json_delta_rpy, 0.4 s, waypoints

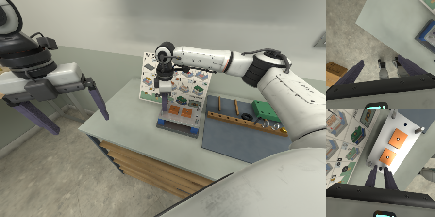R 516 -200 101, 0 0 -100, -93 38 0, 25. L 436 115 223, 0 0 -100, 0 -100 0, 128. Base. Camera 145 -32 489, 65 -28 -70, -39 -92 0

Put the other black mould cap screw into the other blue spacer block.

{"right": {"position": {"x": -13.5, "y": -24.2, "z": 36.6}, "rotation": {"roll": 0.0, "pitch": -0.1, "yaw": 5.2}, "grip": 0.22}, "left": {"position": {"x": -0.1, "y": -0.2, "z": 0.1}}}
